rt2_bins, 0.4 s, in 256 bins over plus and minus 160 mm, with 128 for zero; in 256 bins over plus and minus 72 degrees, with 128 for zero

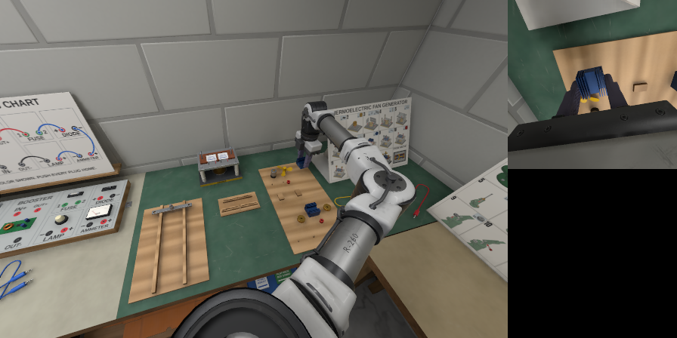R 807 -308 70, 0 0 -100, -98 -20 0, 39. Base. Camera 252 -13 588, 72 -11 -69, -15 -99 0

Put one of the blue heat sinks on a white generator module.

0 137 190 167 128 128 126 185 128 128 128
